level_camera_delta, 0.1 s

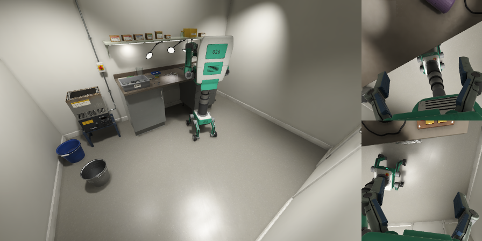R 708 501 2387, 0 100 0, 97 0 24, 116. L 228 504 2279, 0 100 0, 97 0 24, 116. Base. Camera 1665, 0 61 79, 100 0 0

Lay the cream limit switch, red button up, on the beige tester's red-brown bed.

R498500499500500500500 L491503501500497500460 B500500500
